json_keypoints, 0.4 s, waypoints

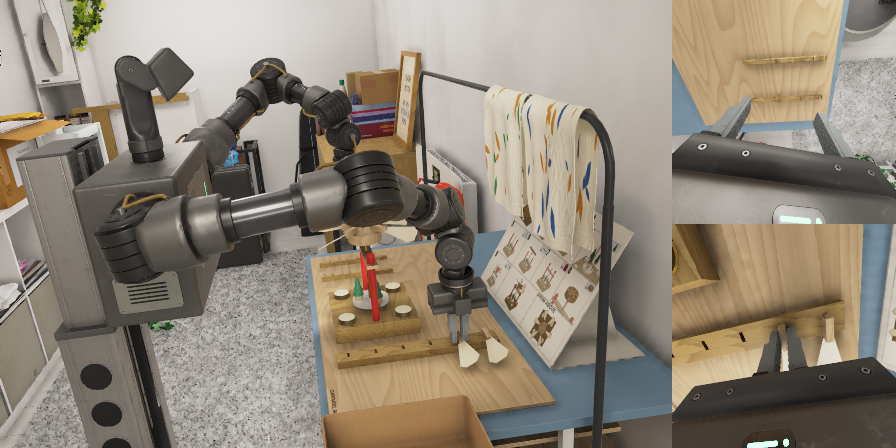R 626 -113 782, 2 8 -100, 100 0 2, 11. L 467 367 931, 0 0 -100, -96 28 0, 88. Base. Camera 349 -1137 1407, 5 95 -32, 99 -8 -11
{"right": {"points": [623.1, -123.4, 901.3, 610.4, -113.2, 781.4, 641.0, -113.4, 782.1]}, "left": {"points": [467.3, 366.5, 1051.2, 415.4, 381.6, 931.3, 518.7, 351.4, 931.1]}, "base": [0.0, 0.0, 0.000]}

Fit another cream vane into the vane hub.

{"right": {"points": [623.0, -123.1, 917.1, 615.8, -113.1, 797.3, 635.8, -113.2, 797.8]}, "left": {"points": [467.3, 366.6, 1051.2, 415.4, 381.7, 931.3, 518.7, 351.6, 931.1]}}
